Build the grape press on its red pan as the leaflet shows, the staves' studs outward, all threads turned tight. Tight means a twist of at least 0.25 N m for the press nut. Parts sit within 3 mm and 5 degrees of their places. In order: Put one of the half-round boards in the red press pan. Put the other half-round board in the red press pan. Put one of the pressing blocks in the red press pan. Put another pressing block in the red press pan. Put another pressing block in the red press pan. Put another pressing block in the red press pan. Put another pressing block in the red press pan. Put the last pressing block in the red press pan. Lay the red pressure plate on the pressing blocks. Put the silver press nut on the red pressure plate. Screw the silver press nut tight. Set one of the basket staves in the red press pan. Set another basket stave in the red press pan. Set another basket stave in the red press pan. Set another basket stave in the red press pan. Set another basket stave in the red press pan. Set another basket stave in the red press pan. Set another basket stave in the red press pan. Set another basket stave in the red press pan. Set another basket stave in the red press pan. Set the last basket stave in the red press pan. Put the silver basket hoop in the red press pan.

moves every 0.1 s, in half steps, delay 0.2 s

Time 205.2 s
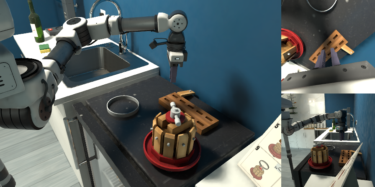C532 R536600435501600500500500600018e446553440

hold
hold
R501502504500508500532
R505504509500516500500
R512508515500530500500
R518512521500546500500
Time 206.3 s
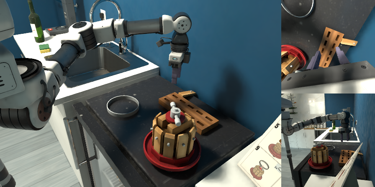C532 R541604441501600500545500590050e451557440

R532522542503586501500
R534522541500586500500
R534522541500586500500
R531524538502586499500
R527528535502584499500
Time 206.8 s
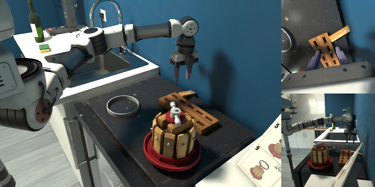C532 R550609452501600501594499535050e460562438

R524532530502584499500
R522536524502582499500
R515540518502574499500
R511540513502566499500
R507536508502554499500
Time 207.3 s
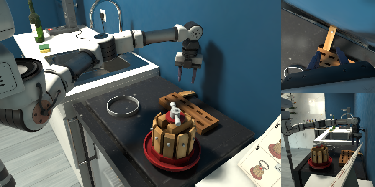C532 R557617460501600501593499463050e469567435

R503530503500544500500
R500526500500528500500
R500520500500516500500
hold
R500504500500502500500
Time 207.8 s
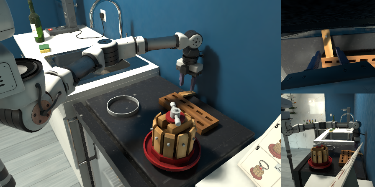C532 R558626462502600501568499427050e470571434

hold
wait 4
R503508501
R503518503500502500500
R505530502
R503534503500502500500
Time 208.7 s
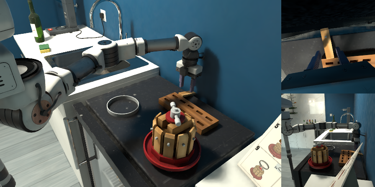C532 R558627462502600501566500425050e471572434

R503528501
R501520502
hold
hold
hold
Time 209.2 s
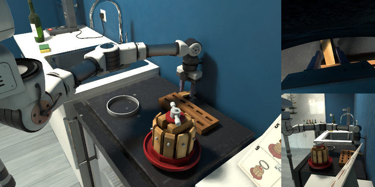C532 R559634463502600501565500424050e472576434

R500500500500500500468
hold
hold
hold
hold
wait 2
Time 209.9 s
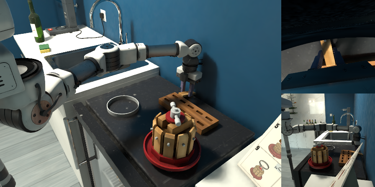C532 R559635463502600501565500424030e472576434

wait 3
R497488499
R495474498
R489456493501498497500
R483448489501494497500
R480452490501484497500
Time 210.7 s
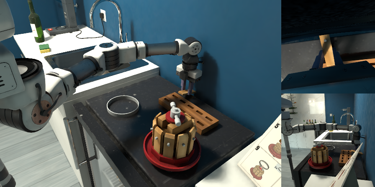C532 R559632462502600501565500424029e471575434

R475466496503474497500
R456486503507458495500
R434500505510442492500
R409510507512428493500e398504529
R396514508514422493500e396500523
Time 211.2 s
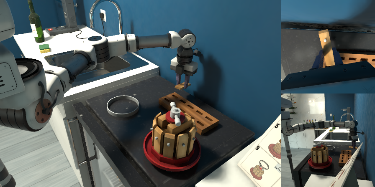C532 R551623461505600506581500441029e461569438

R390516508516418496500e401496515
R390518508515420499500
R400516506515426501500
R415518505513434502500
R437520504510446503500
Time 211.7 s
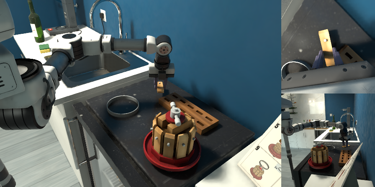C532 R524627464500598522600499505029e436569443

R456526503508456504500
R477526500505472502500
R489524500503484503500
R498514501
hold
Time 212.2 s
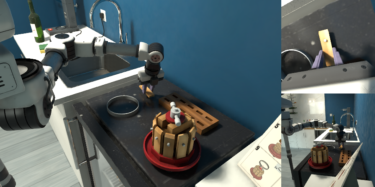C532 R512633464488596527590499543029e428569444

hold
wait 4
R500508500499500498500
R500516500
R500518500
R500516500500500500521
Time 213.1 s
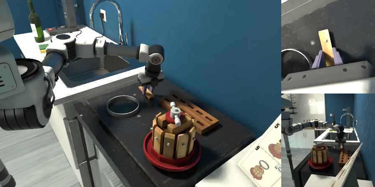C532 R512634465488596527590499544029e429570444

hold
hold
hold
hold
hold
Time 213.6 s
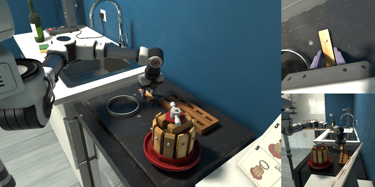C532 R512637465488596527590499544037e428571444

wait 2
R501492497495500498500
R501484497487500494500
R499480503474500486500
R495482510463500479500
R490486520448498474500e465548498
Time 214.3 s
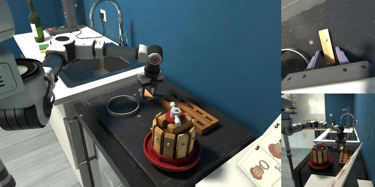C532 R512635464491597521590499544050e428571444

R486490526438500469500
R486492531435500466500
R486490531437500467500
R486488526443500472500
R489490523451500475500
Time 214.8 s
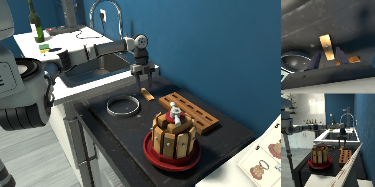C532 R509632470515595472589499545050e420582443

R490492519461500480500
R493492515469500486500
R495494510480500490500
R498496505487500494500
hold
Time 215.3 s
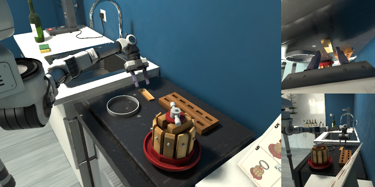C532 R506629475531574440589499545050e427590443

hold
hold
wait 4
R503506497
R505514492
R505526490
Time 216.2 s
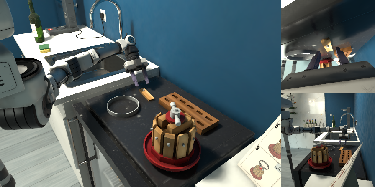C532 R506629476532571437589499545050e429591443

R503532490
R502528495
R501520497
hold
hold
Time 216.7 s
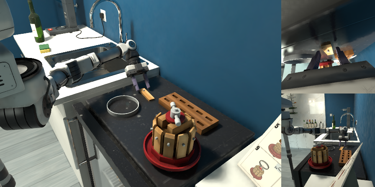C532 R507635474532571437589499545050e429594442

hold
R500500500500500500468
hold
hold
hold
hold
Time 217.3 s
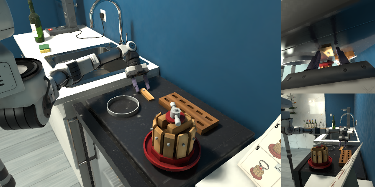C532 R507636474532571437589499545050e429595442

hold
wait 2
R500486500
R500470500503504501500
R498454501515514507500
R497446499528528511500
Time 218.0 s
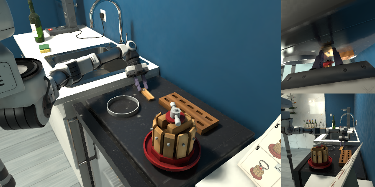C532 R507635474532571437589499545029e429594442

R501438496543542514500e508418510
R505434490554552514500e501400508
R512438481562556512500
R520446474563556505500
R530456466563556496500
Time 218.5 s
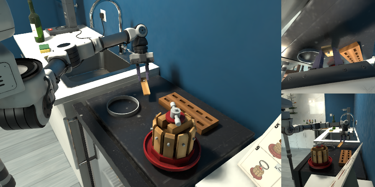C532 R507620472507591460599499514029e430578444

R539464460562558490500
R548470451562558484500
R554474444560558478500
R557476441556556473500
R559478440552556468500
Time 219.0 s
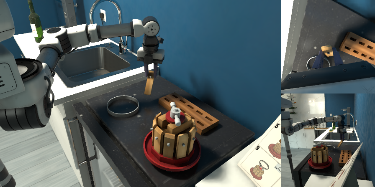C532 R517610462507599514593499463029e424563443

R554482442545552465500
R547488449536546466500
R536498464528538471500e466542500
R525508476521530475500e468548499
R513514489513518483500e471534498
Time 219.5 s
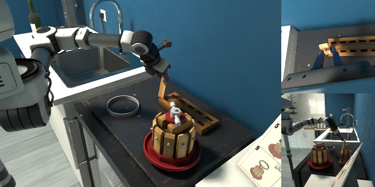C532 R530605448545579540567500426019e415562442

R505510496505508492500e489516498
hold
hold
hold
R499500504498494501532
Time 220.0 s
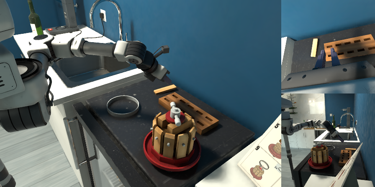C532 R533607446557571541558500419018e410569441

R499502509499484503500
R500504517496470506500
R498508524493456509500
R495508534487440511500
R495510538483428511500
